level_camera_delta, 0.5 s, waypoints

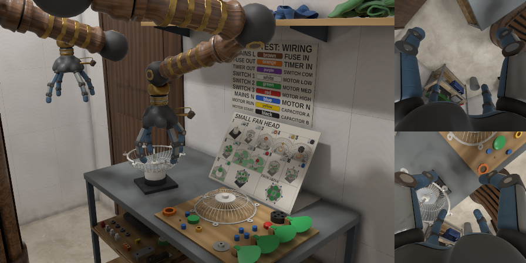R -132 442 1222, 0 100 1, -78 0 -63, 130, tips 0 -80 179, 71 0 179, 0 70 179, -69 0 179. L -573 310 1639, 0 100 0, 77 0 -64, 195, tips 0 110 179, 110 0 179, 0 -110 179, -110 0 179. Base. Camera 634, 0 28 96, 100 1 0

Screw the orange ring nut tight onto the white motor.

R519578438499431500458t500521500i477500500m500476500r523500500 L500500500500500500500 B500500500
